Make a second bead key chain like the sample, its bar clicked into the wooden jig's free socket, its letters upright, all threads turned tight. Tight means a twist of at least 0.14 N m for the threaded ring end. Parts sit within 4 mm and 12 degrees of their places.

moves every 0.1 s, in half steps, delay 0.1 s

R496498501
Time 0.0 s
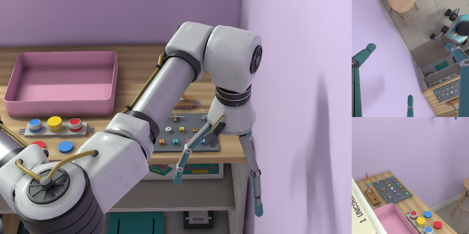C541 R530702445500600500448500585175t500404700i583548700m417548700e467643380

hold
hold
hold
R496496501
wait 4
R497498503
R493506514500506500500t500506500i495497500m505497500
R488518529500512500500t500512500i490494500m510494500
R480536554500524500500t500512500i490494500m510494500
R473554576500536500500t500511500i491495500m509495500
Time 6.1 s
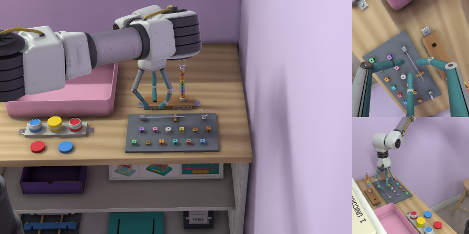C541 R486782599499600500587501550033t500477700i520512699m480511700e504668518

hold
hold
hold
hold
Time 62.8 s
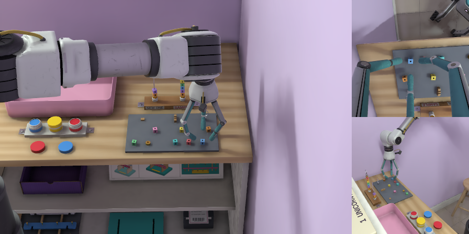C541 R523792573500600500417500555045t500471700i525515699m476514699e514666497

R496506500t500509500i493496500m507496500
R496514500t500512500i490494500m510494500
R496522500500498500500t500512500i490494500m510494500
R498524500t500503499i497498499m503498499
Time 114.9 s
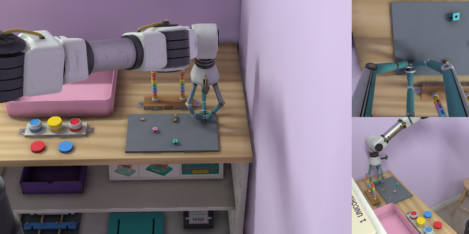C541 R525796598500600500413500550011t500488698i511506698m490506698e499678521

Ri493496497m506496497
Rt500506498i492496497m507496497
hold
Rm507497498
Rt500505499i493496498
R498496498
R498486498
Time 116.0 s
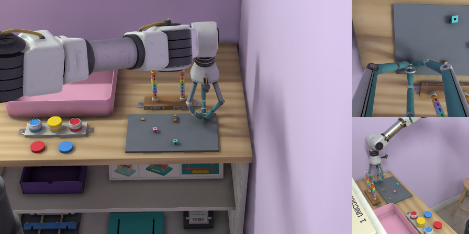C541 R525793598500600500411500546010t500489699i510506699m490506698e500677520

R445428489500422500500e534444472
R425426485500404500500e536446468
R417424484500396500500e530444467
R413426484500392500500e525448473
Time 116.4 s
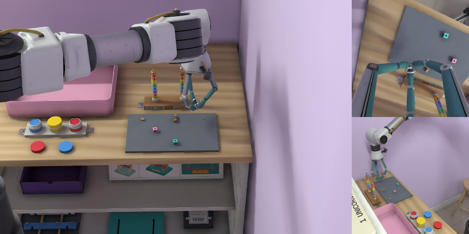C541 R517782597500600501400500507010t500489699i510506699m490506698e506668515

R413426484500392500500e521450476
R415428484498390502500e517456480
R417430484498388500500e512456487
R419430486498388500500e507456493
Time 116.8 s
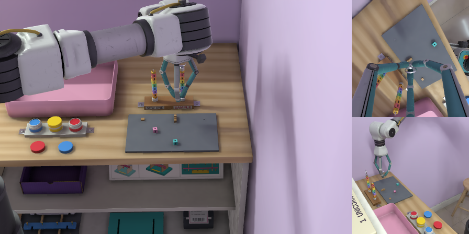C541 R504771594500600500414500450010t500489699i510506699m490506698e510659511

R420434496500390500500i492497497e502462502
R427446538500402502500e482474536
R435464585500414502500
R447478621498426502500
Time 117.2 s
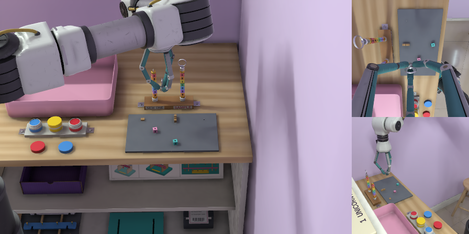C541 R492762596500600501455501411010t500489699i510506699m490506699e510653511

R456488632498436500500
R468494613500450500500
R482496584502464500500
R492498549502478500500
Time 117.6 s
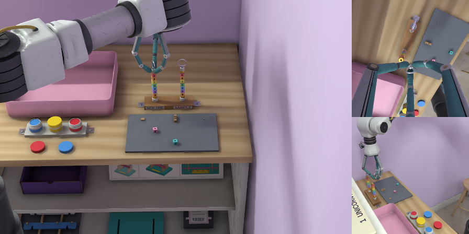C541 R486760615499600499487499401010t500489699i510506699m490506699e499655528

hold
R499496508
R498496502
R496496500502500498500
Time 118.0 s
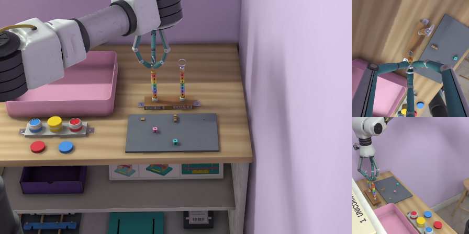C541 R486760619499600500494500400010t500489699i510506699m490506699e495657532

hold
hold
R498498500
Rt500504499i492495497m508497497
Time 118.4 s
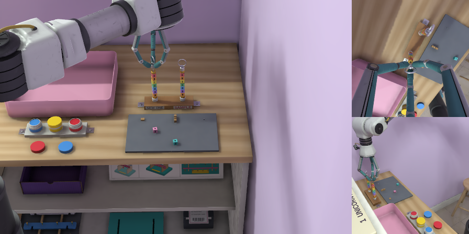C541 R486760619500600500494500400010t500489699i510506699m490506699e495657532

hold
R498500500t500507497i488493495m512495495
R498504500t500508497i487493495m513494495
R498508500
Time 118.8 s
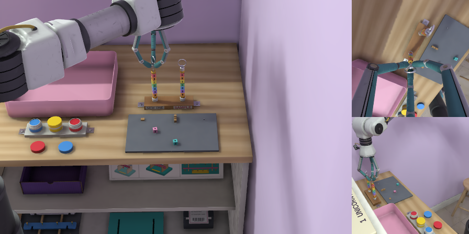C541 R486760620500600501494501400010t500490698i510506698m491506698e495657532

R496512500
R496514500
R496514500
R496512500500508500500i486493495e493504507
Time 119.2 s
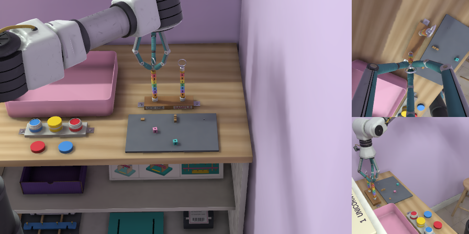C541 R486762620500600500494500400009t500490698i510506698m491506698e494658532

R496508500500522500500
R496502500500548500500
R498500500500576500500
R498500498500604500500i486495495m512493496e498500504
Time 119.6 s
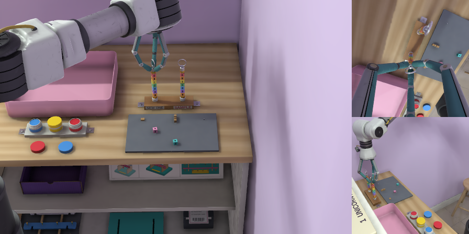C541 R486764620500600500480500402009t500490698i510505699m491507698e494658533

R498500498500628500500
R498500498498644500500m510492496
R498500500498654500500e493498505
R498500500500658500500i485495494
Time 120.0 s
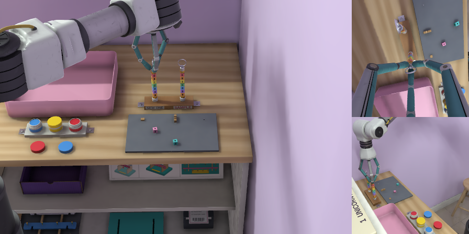C541 R486764620500600500423500436009t500490698i510506699m491506698e494658533

R498500500500660500500e495492505
R498500498500660500500
R498500498500662500500
R498500500500660500500e495498507
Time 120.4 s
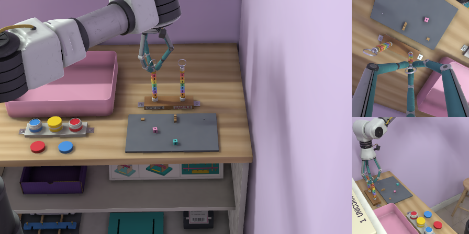C541 R486764620500600500401500517009t500490698i510506698m491506698e493657534

R496498498500660500500
R496498500500660500500e495494505
R496500500500660500500
R496500500500660500500e493494509
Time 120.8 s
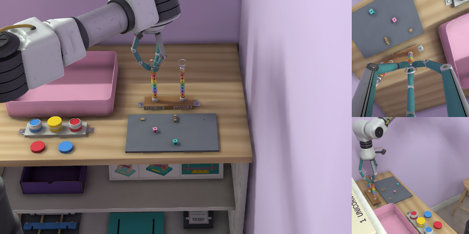C541 R486764619500600500449500586009t500489698i510506698m491506698e493656534

R496500500500660500500m510492496
R496498500500662500500e493492509
R496498500500662500500
R496498500500660500500e493492509
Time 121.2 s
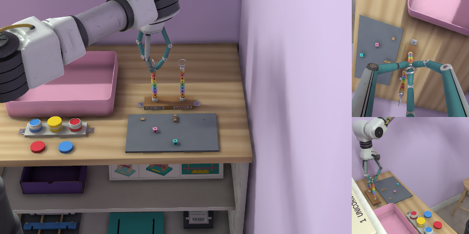C541 R486764619500600500533500595009t500489698i509506698m491506698e493655535

R496500500500660500500
R498500500500660500500e493492507
R498500500500660500500
R498500500500660500500e493488505
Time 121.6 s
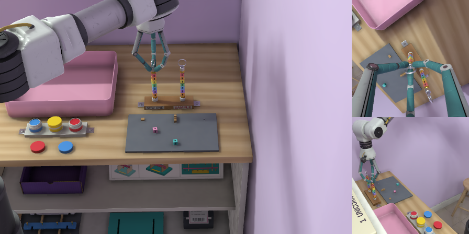C541 R486764619500600500593500536009t500489698i509506698m491506699e492653536

R496500500500660500500i487493495m511492495
R496498500500650500500
R498498500500632500500e493490507
R498500500500598500500
